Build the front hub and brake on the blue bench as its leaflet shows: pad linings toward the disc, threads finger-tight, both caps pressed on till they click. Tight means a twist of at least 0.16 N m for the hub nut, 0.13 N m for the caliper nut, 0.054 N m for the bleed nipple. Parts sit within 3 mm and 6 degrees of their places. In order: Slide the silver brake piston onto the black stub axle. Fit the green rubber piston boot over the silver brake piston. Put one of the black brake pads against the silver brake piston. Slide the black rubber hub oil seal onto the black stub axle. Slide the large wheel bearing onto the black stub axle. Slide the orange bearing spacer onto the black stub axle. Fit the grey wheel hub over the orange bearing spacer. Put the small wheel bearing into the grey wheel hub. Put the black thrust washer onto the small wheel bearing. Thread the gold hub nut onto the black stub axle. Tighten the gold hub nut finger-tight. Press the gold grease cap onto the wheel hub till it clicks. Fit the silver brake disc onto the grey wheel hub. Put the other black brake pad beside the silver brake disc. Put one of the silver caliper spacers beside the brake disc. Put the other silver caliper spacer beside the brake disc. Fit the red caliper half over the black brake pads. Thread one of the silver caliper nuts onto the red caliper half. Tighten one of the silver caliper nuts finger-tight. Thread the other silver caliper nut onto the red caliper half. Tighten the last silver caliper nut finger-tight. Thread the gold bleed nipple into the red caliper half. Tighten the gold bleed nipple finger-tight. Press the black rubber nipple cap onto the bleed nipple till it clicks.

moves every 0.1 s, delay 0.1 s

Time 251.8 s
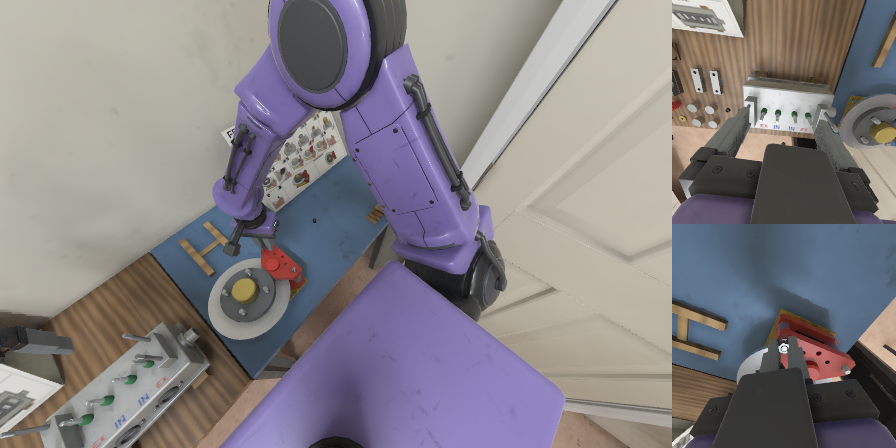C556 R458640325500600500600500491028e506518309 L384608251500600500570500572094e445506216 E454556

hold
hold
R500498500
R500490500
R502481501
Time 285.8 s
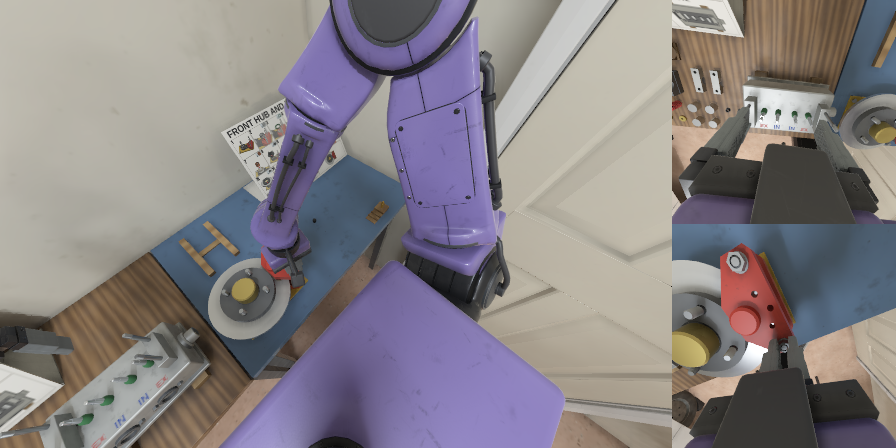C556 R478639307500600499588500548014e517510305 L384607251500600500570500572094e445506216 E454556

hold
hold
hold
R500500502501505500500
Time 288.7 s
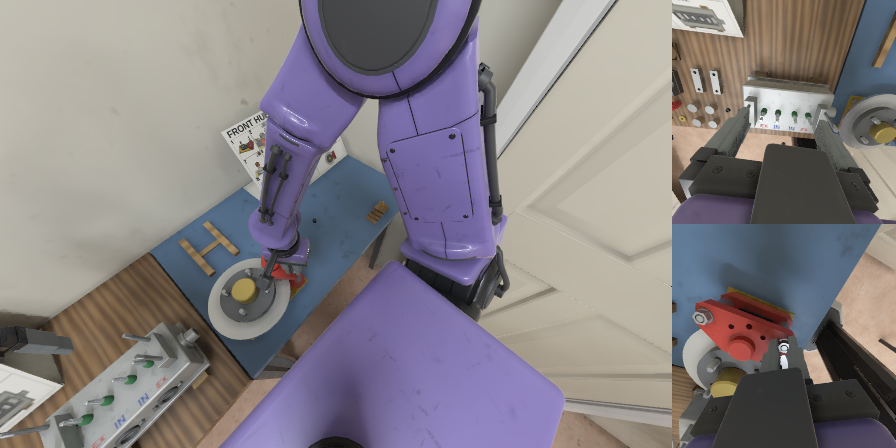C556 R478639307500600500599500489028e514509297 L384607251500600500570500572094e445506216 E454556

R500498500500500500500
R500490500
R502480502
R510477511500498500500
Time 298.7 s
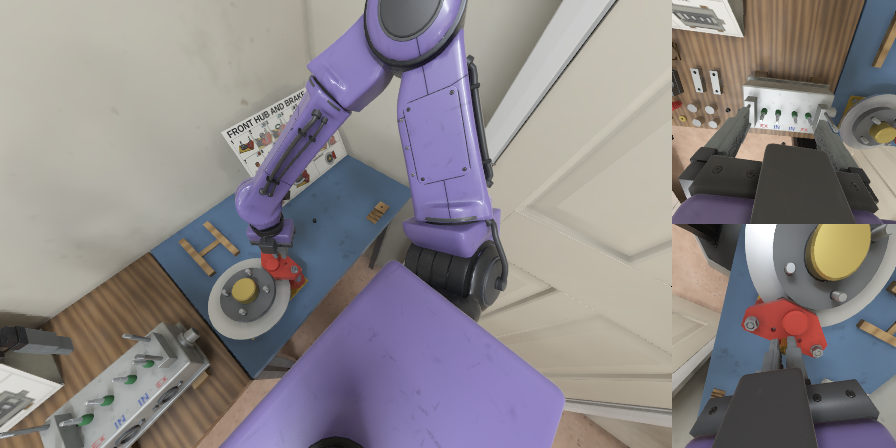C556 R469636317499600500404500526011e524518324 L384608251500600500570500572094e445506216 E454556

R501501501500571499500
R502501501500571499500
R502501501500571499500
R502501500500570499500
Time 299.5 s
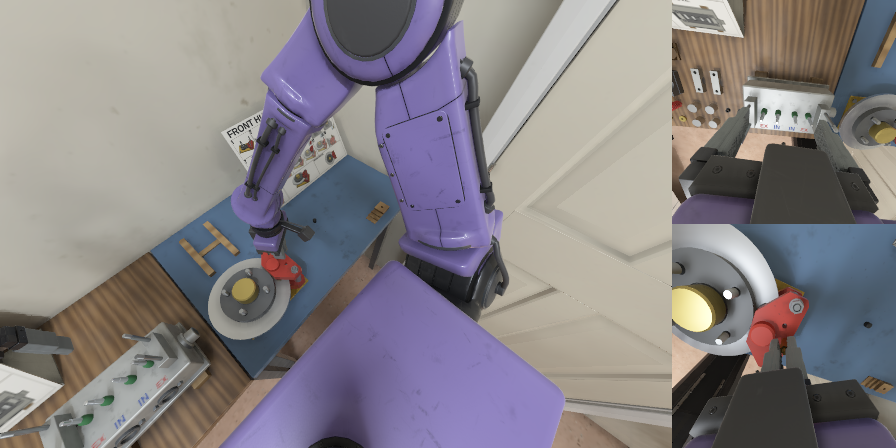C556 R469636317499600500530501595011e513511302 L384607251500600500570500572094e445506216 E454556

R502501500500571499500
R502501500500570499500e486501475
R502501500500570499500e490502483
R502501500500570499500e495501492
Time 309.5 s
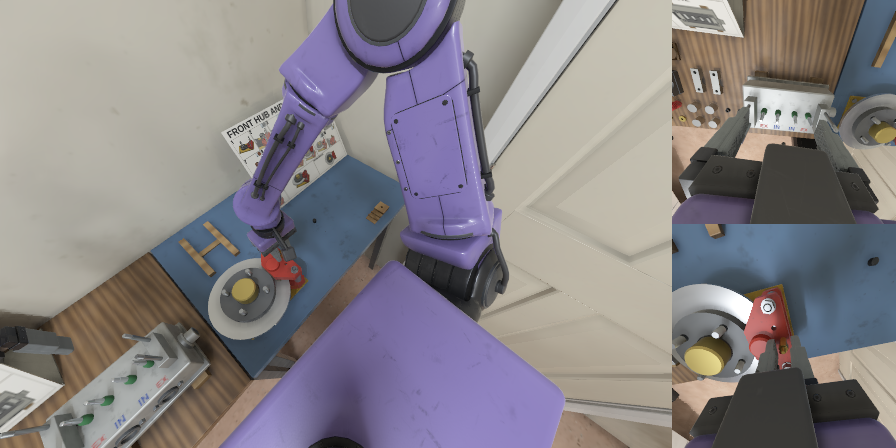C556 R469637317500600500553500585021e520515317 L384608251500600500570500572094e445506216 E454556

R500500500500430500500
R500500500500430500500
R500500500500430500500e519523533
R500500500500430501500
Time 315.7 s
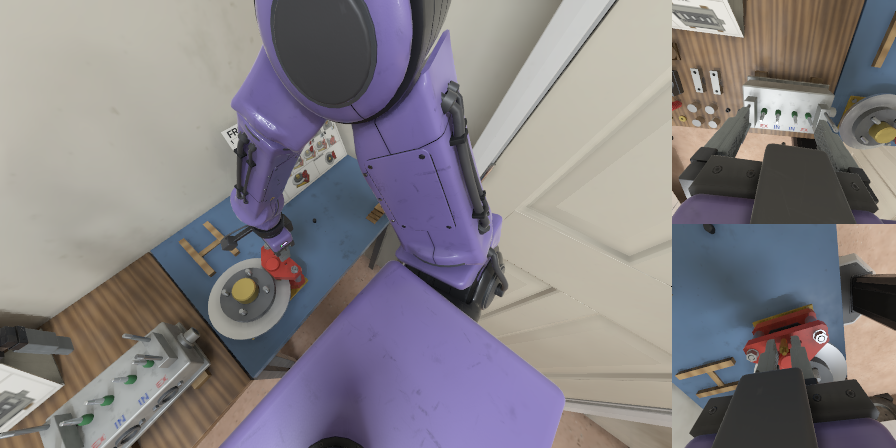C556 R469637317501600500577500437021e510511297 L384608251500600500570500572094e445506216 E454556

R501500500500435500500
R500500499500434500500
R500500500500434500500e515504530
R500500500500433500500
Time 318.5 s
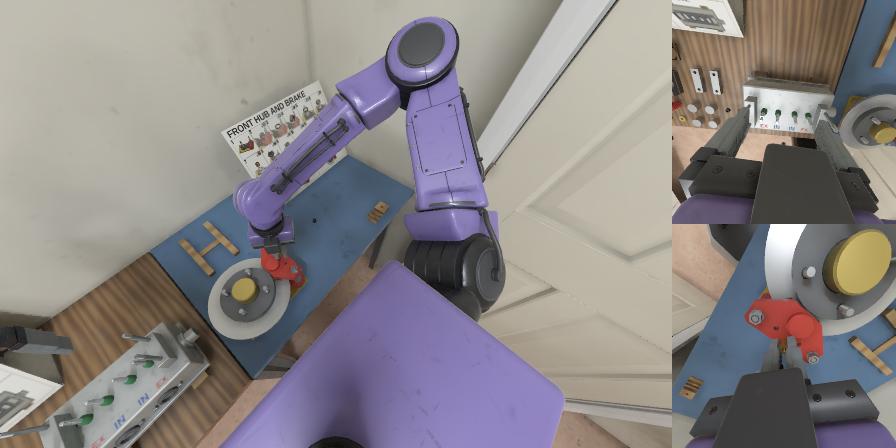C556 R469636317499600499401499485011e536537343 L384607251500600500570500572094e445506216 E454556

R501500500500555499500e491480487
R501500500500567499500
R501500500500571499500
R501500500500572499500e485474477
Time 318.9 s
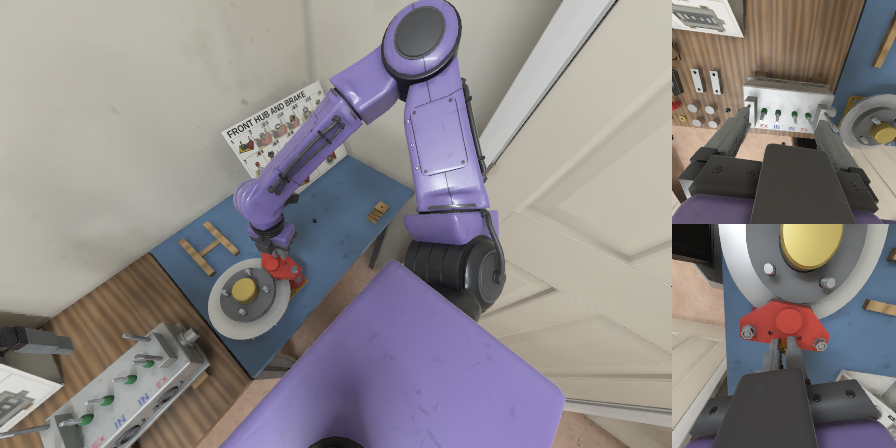C556 R469637317499600500413499549011e533530338 L384608251500600500570500572094e445506216 E454556

R501500500500572499500
R501500500500572499500
R501500500500572499500e482475469
R502500500500572499500
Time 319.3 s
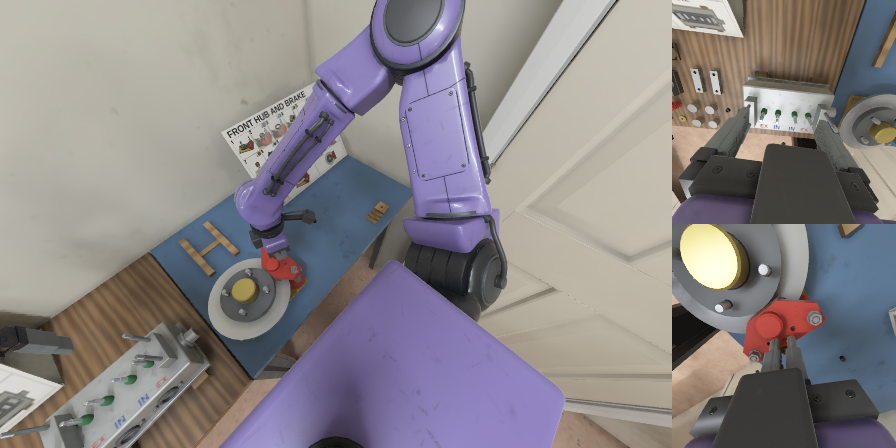C556 R469637317499600500477500597011e527522329 L384608251500600500570500572094e445506216 E454556

R502500500500571499500
R502500500500571499500
R502500500500571499500e480484465
R502500500500572499500
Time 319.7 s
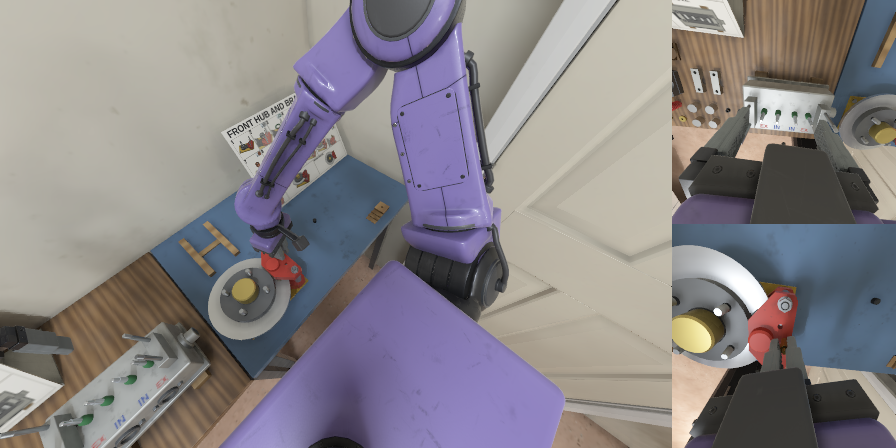C556 R469637317500600500555500583011e521515318 L384608251500600500570500572094e445506216 E454556

R501500500500560500500
R501500500500538500500
hold
hold
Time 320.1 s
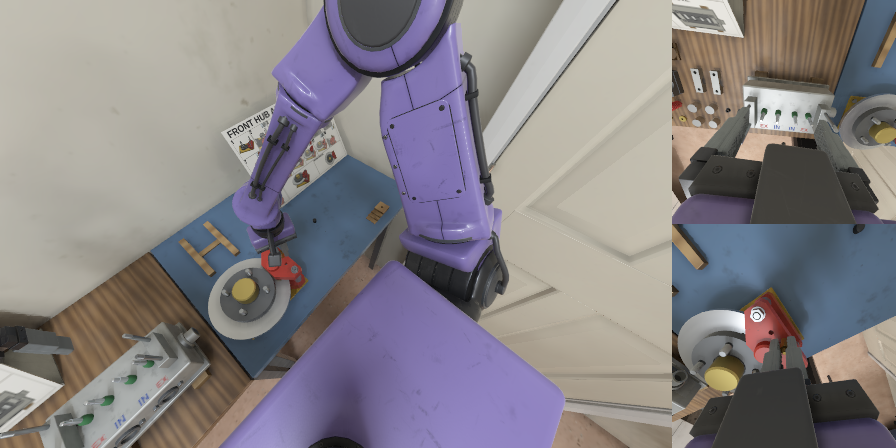C556 R469637317500600500590500544011e517513311 L384608251500600500570500572094e445506216 E454556

hold
hold
R501500500500506499500
R501500500500513499500
R501500500500518500500
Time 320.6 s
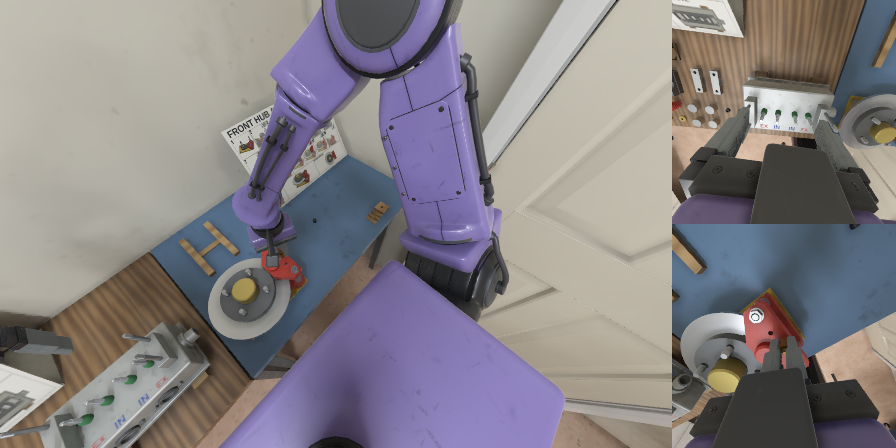C556 R469637317500600500592500540011e516513310 L384608251500600500570500572094e445506216 E454556

R501500500500520500500
R501500500500520500500e496498492
R501500500500520500500
R501500500500516500500
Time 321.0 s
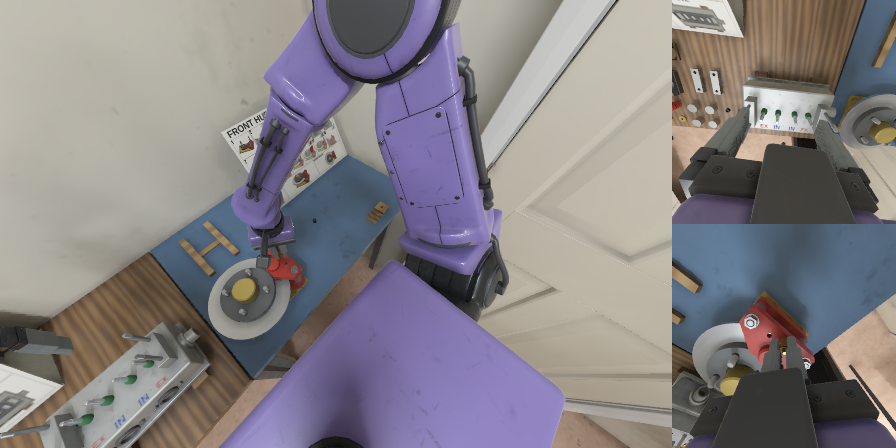C556 R469637317500600500598500519011e515512307 L384608251500600500570500572094e445506216 E454556

R501500500500512500500
R500500500500498500500
hold
hold
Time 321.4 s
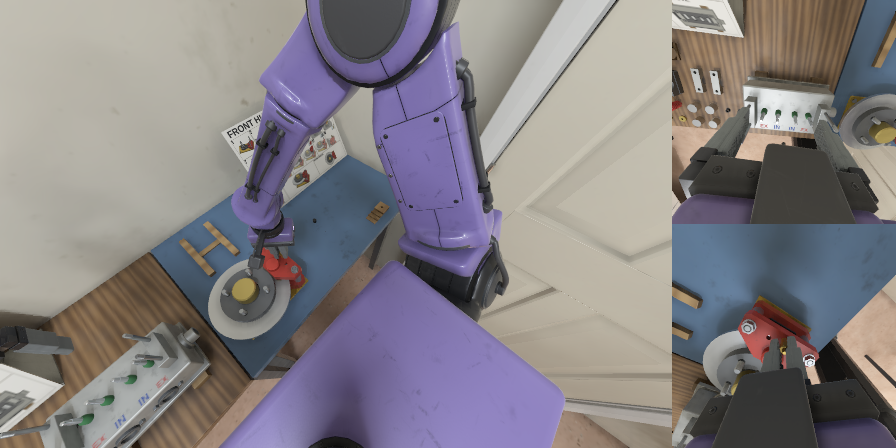C556 R469637317500600500600500510011e515512306 L384608251500600500570500572094e445506216 E454556

hold
hold
R500500500500504500500
R500500500500507500500
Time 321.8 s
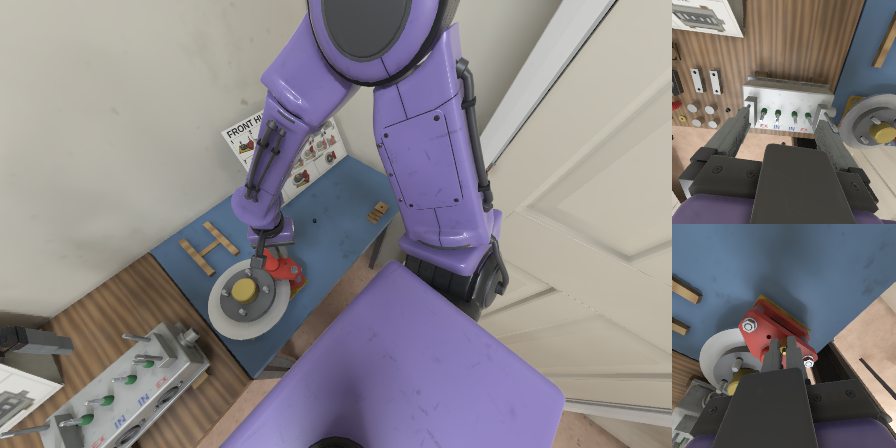C556 R469637317500600500599500513011e515512306 L384608251500600500570500572094e445506216 E454556

R500500500500508500500
hold
hold
hold
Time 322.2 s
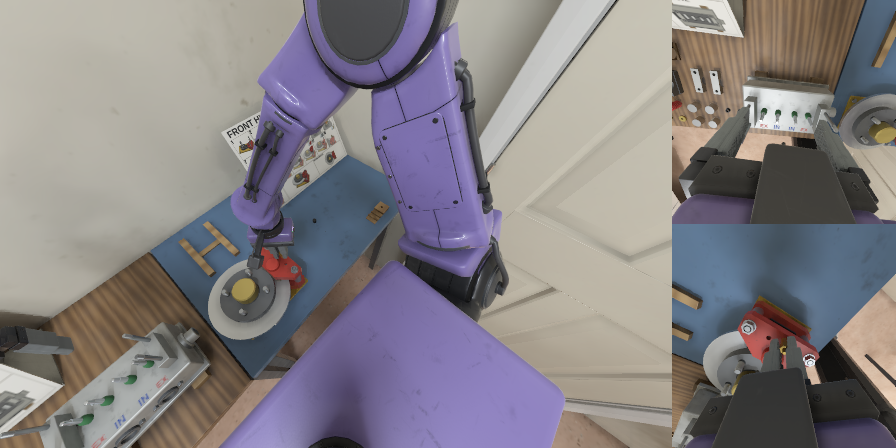C556 R469637317500600500600500506011e514512305 L384608251500600500570500572094e445506216 E454556

R501500500500501500514
R500500500500501500510
hold
R500500500
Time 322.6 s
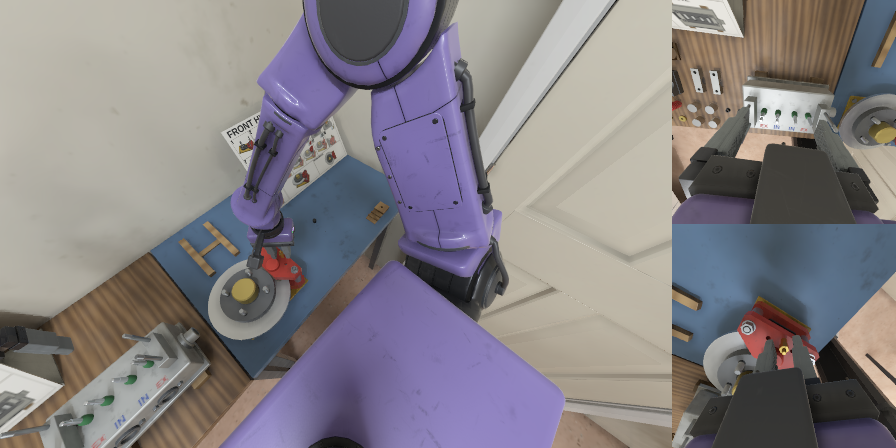C556 R469637317500600500600500505021e514512305 L384608251500600500570500572094e445506216 E454556

R500498500
R501489500
R501480502500499501500
R505480513500497500500
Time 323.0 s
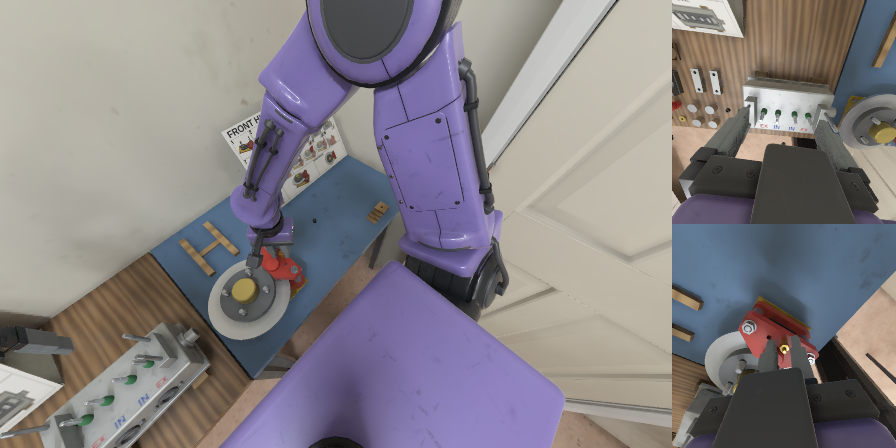C556 R469634317500600500600500505021e516511304 L384608251500600500570500572094e445506216 E454556

R510487527500495500500
R516501543500492500500
R521513554500491500500
R523522561500490500500e513519543
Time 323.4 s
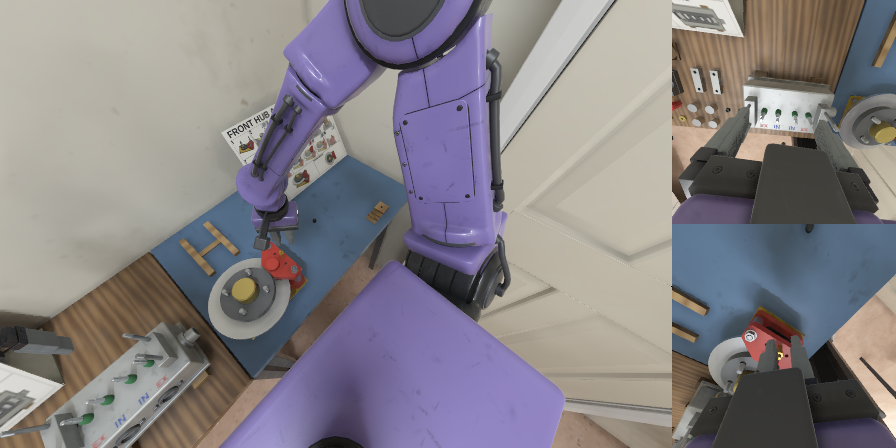C556 R473632329499600500599501513021e522511311 L384608251500600500570500572094e445506216 E454556

R524525562500490499504e512523545
R524527562501489500500
R524528561501489500500
R522532558501489500500
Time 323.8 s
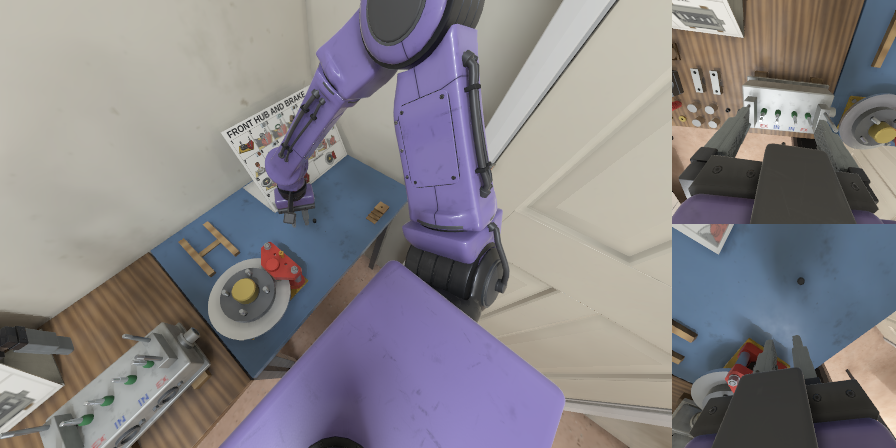C556 R481641349500600499597501525025e526519326 L384608251500600500570500572094e445506216 E454556

R520535551501490500500
R514535537501493500500
R509530523501496500500
R504519510501498500500
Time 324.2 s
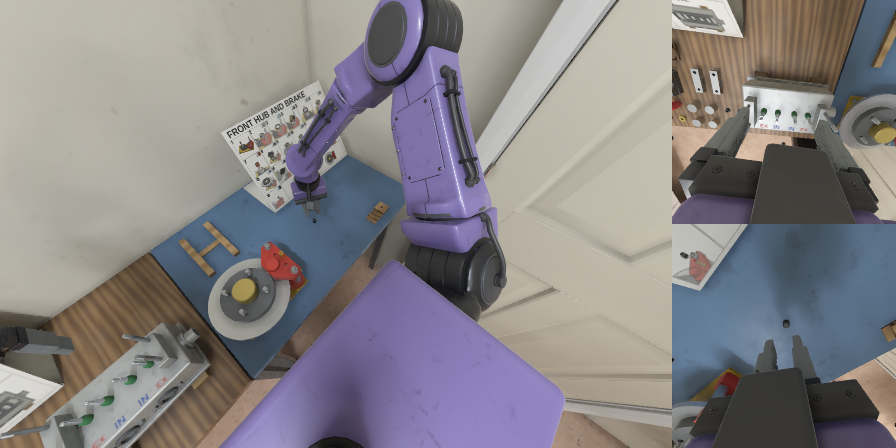C556 R486652363500600499594501534025e528529336 L384608251500600500570500572094e445506216 E454556

R501509503
hold
hold
hold
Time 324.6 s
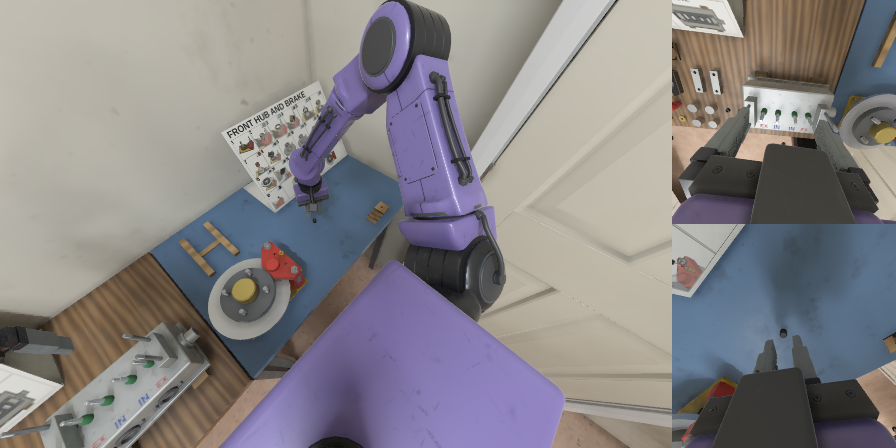C556 R487654364500600500594500534025e527531337 L384608251500600500570500572094e445506216 E454556

R500508500
R499516500
R499524499
R499526500
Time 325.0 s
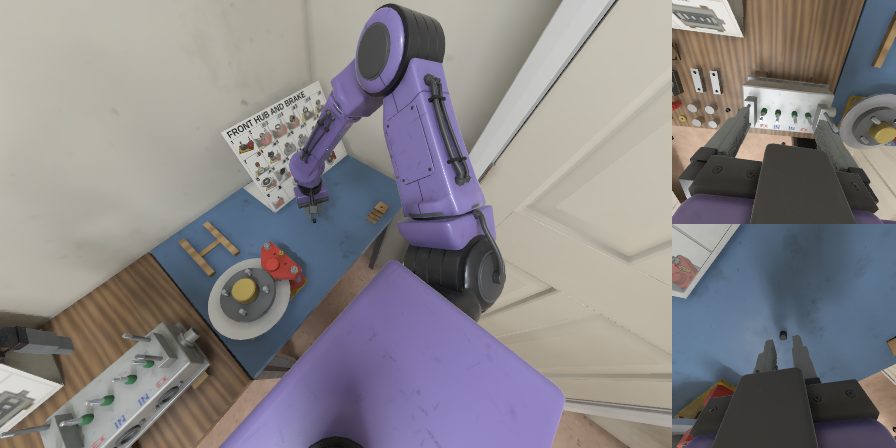C556 R486658364500600500594500534025e525533338 L384608251500600500570500572094e445506216 E454556

R500523499
R500517500e495512505
Re498507503
R500504500
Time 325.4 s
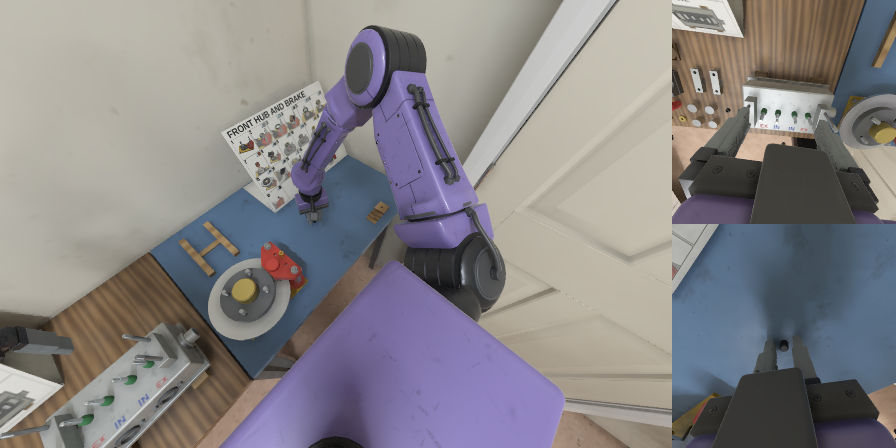C556 R487665363500600500594500534025e522537340 L384608251500600500570500572094e445506216 E454556

hold
hold
hold
R500500500500500500475
hold
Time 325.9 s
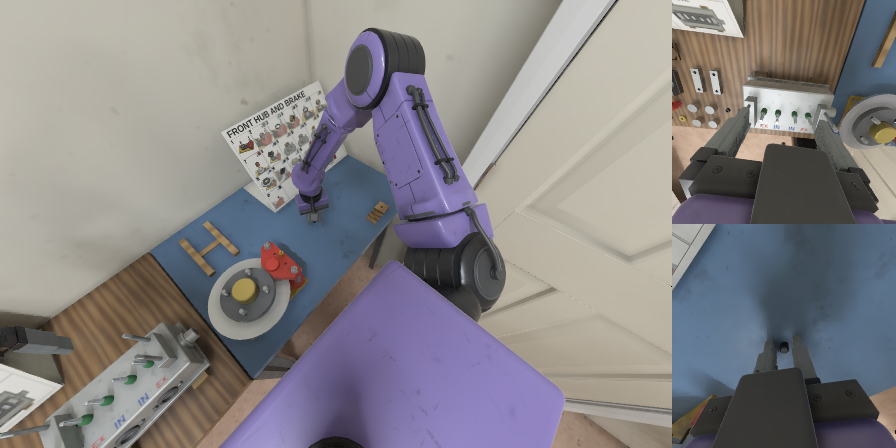C556 R486665364500600500594500534023e522538340 L384607251500600500570500572094e445506216 E454556

hold
hold
R500498500
R500488499
R499475497
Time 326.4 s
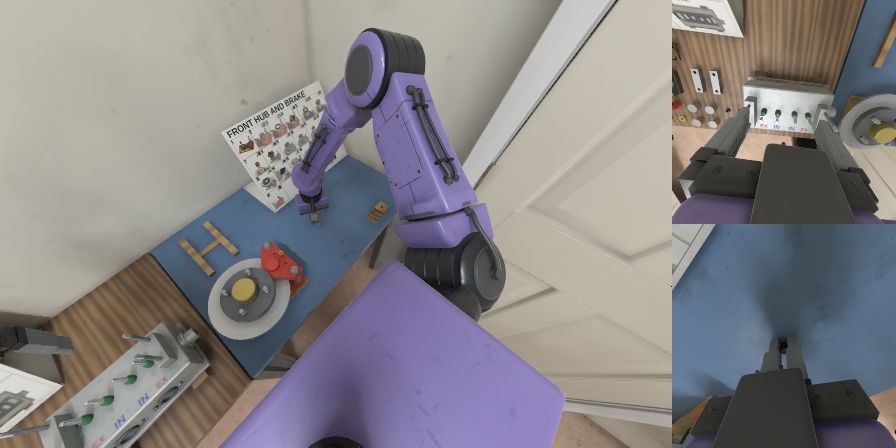C556 R486665364500600500594500534012e523537340 L384607251500600500570500572094e445506216 E454556

R496460488
R492451478e511463477
R487449465e508461471
R484453456e504463467
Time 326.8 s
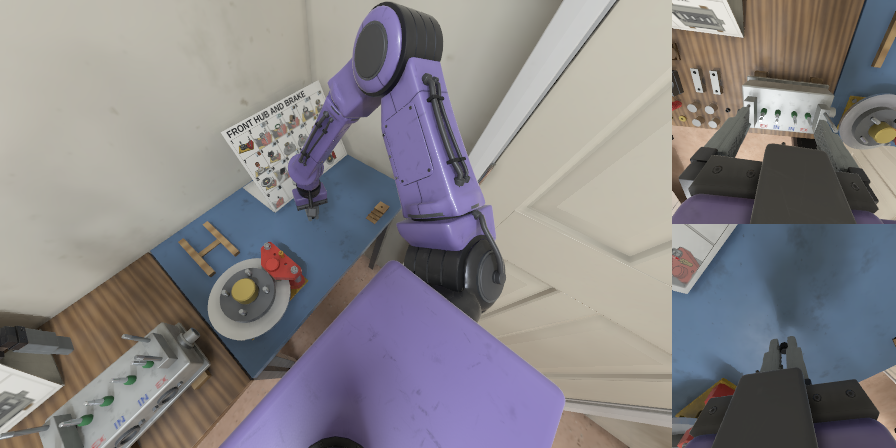C556 R485652359499600500594501534012e526526333 L384608251500600500570500572094e445506216 E454556

R481459448e499467465
R480464444e496471464
R478469442e495475464
R478472441e494479464
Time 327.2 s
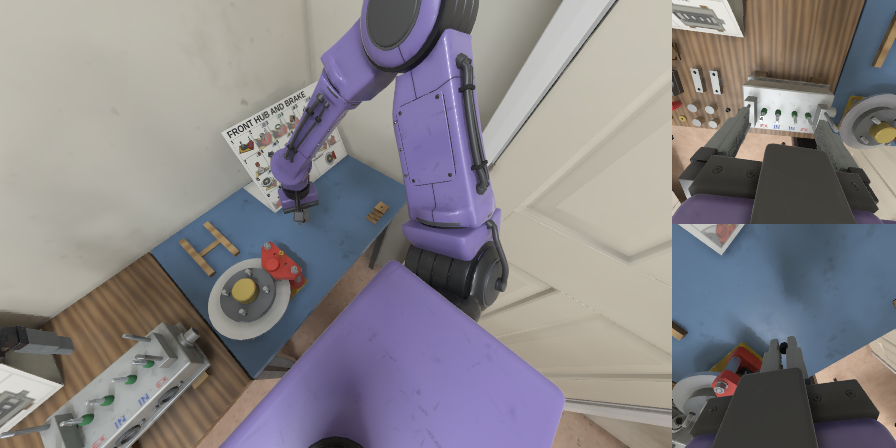C556 R479639343500600501594500534012e525516321 L384608251500600500570500572094e445506216 E454556

R478476441e493482466
R479480443e492485468
R483488453e491490476
R488495465e491495483
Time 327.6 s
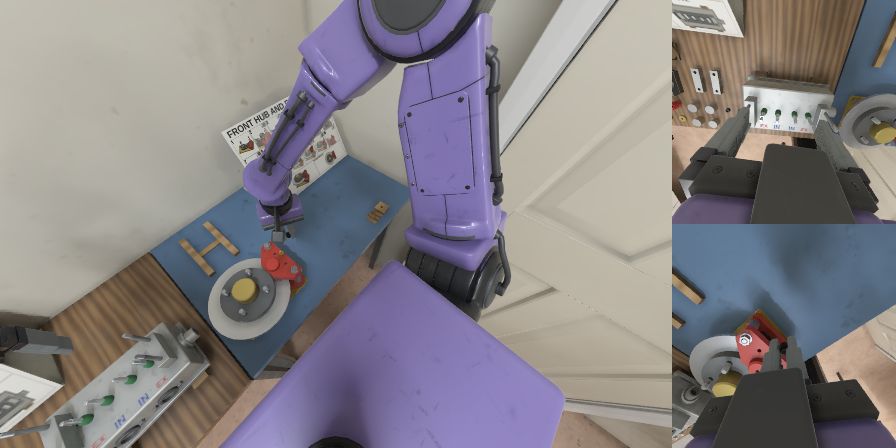C556 R472631324500600501594500534012e523510310 L384608251500600500570500572094e445506216 E454556

R493500480e494499492
Re497500497
hold
hold
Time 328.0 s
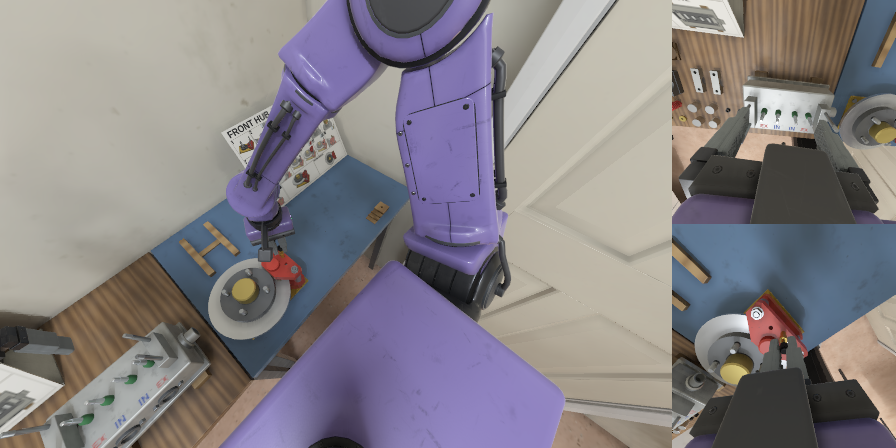C556 R469630317500600500594500534012e521510308 L384608251500600500570500572094e445506216 E454556

hold
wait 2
R500501500
R500503500
R500505499
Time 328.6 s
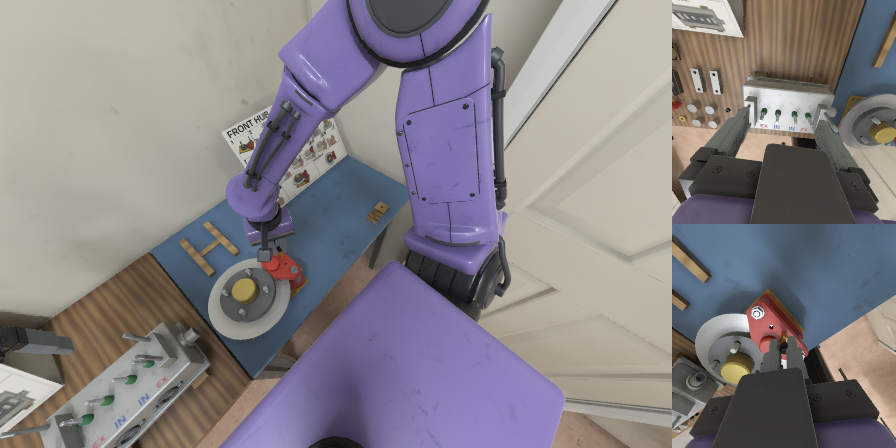C556 R469630317500600500594500534012e521510308 L384608251500600500570500572094e445506216 E454556

R500507499
R500508500
R500508500
R500508500
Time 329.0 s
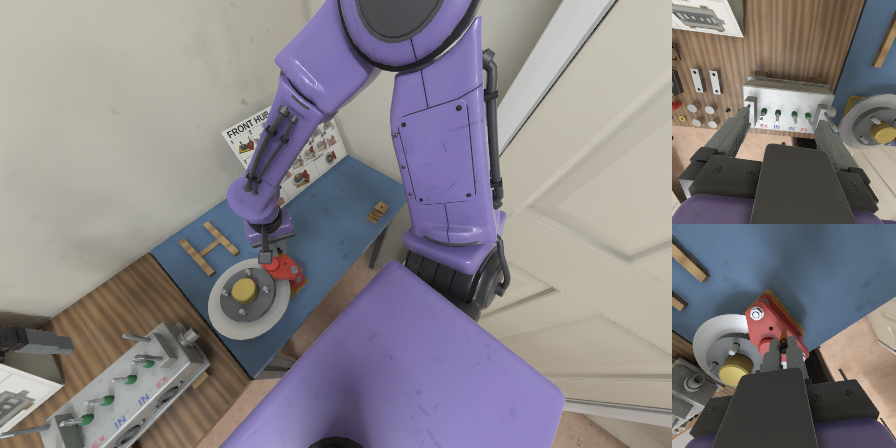C556 R469633317500600500594500534012e519511308 L384608251500600500570500572094e445506216 E454556

R500507500
R500507500
hold
R501503500
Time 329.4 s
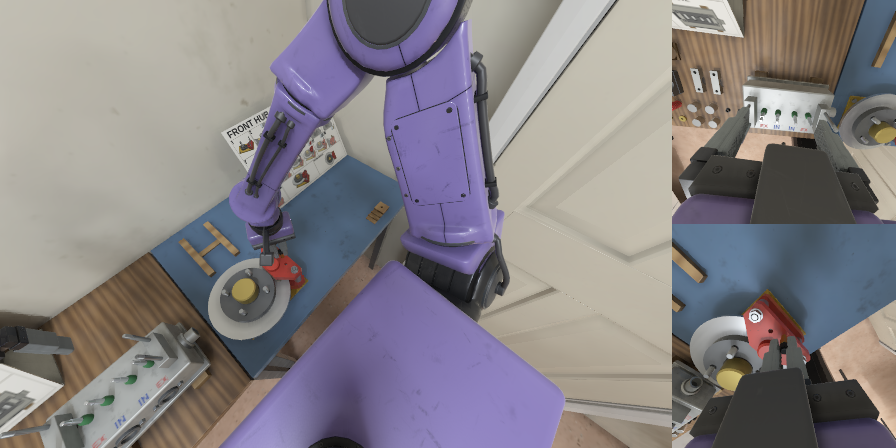C556 R469634318500600500594500534012e517512309 L384608251500600500570500572094e445506217 E454556

R501501500
R501500500
hold
hold
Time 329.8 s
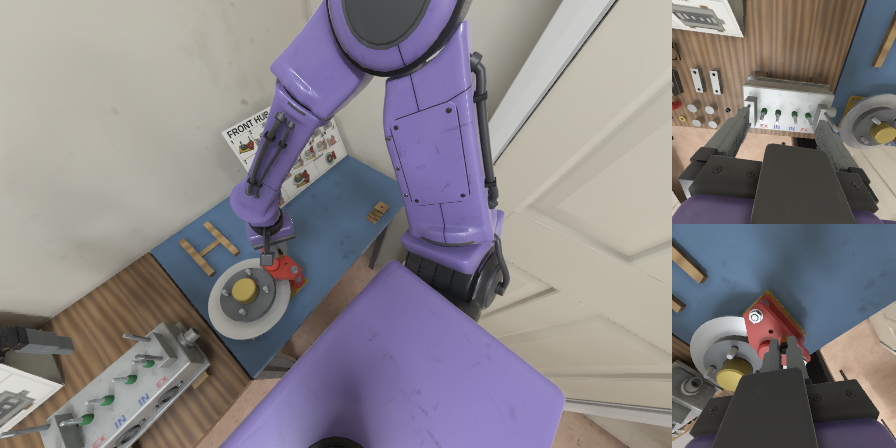C556 R469634317499600500594501534012e518511308 L384608251500600500570500572094e445506216 E454556

hold
R501500500500500499515
R501500500500500499508
hold
hold
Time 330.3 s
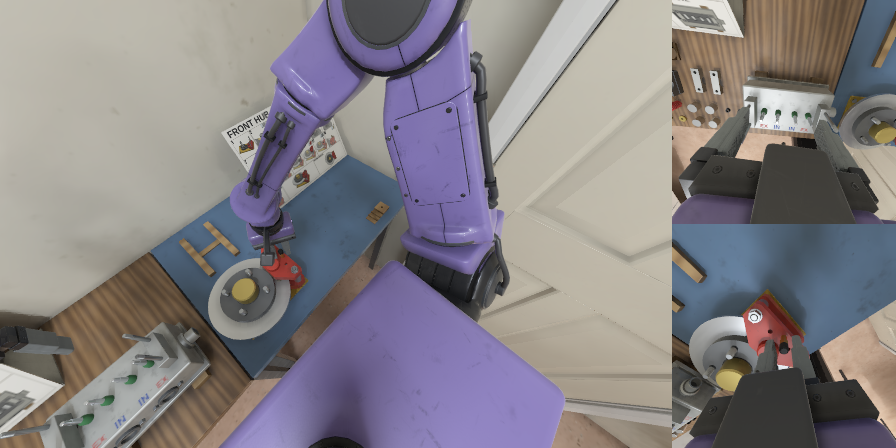C556 R469634317500600500594500534020e518511308 L384608251500600500570500572094e445506216 E454556

R500493499
R500482499
R500467500
R500453500e535485492
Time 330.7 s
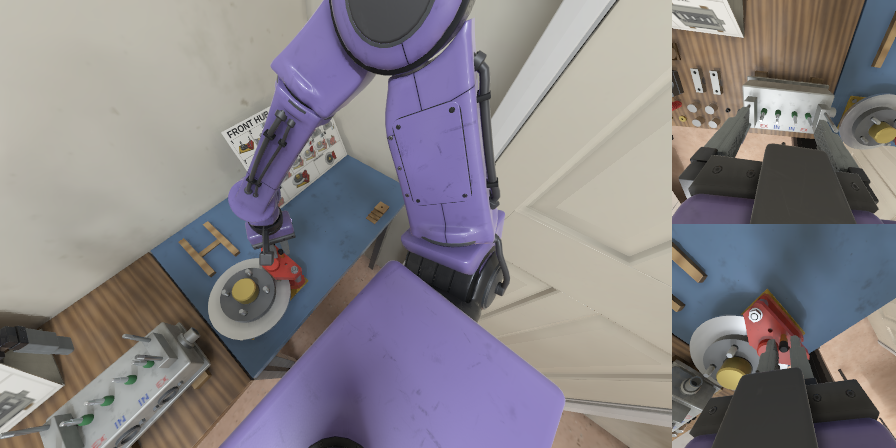C556 R469631317500600500594500534020e521509307 L384608251500600500570500572094e445506216 E454556

R500451500500500500540e536487492
R500458500500500500540e530490493
R500473500500500500540e519494495
R500486500500500500540
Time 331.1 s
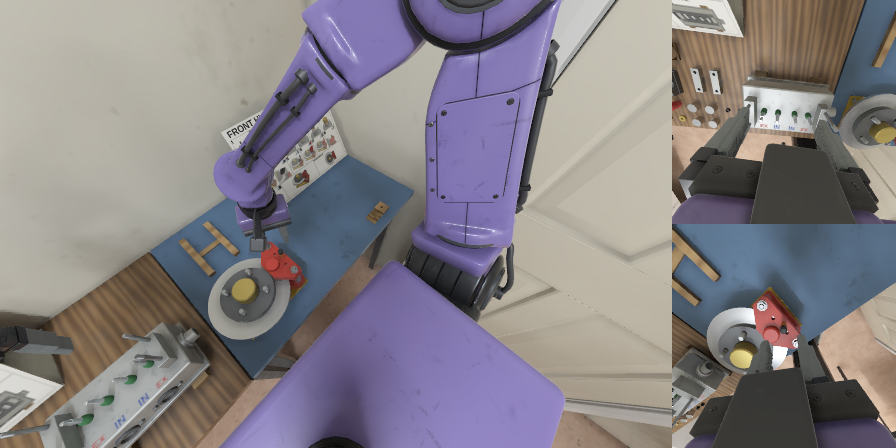C556 R469617317500600500594500534062e531506305 L384607251500600500570500572094e445506216 E454556

R499495500500500499532
hold
hold
hold
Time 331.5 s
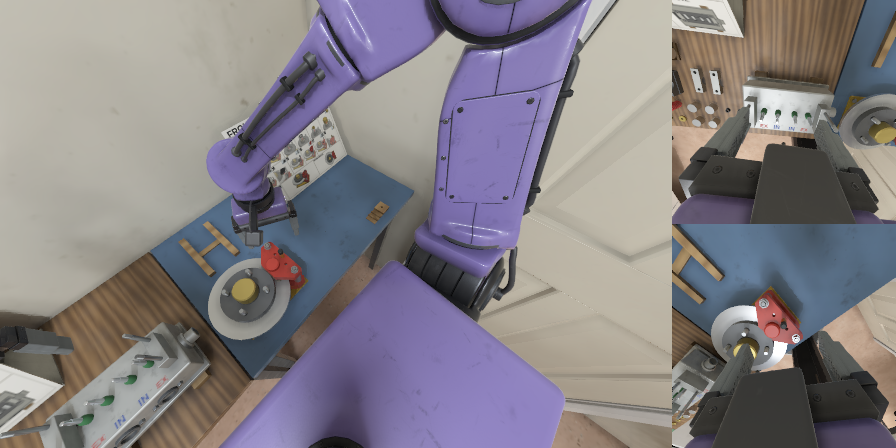C556 R469614317500600500594499535094e532505304 L384608251500600500570500572094e445506216 E454556

hold
hold
hold
hold
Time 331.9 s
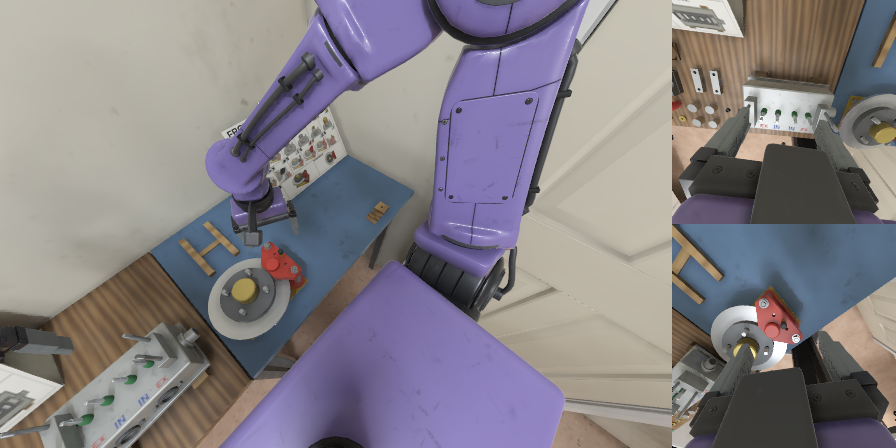C556 R469614317501600500594499534094e532505304 L384608251500600500570500572094e445506216 E454556

hold
hold
hold
hold
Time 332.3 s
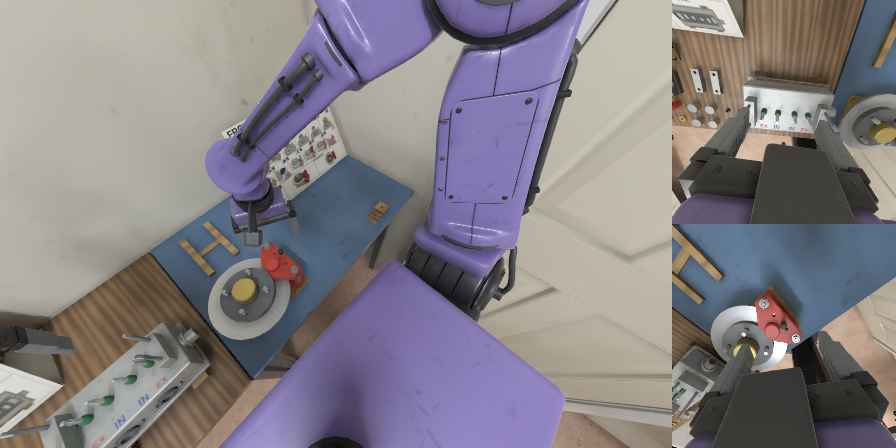C556 R469614317501600500594499534094e532505304 L384608251500600500570500572094e445506216 E454556

done
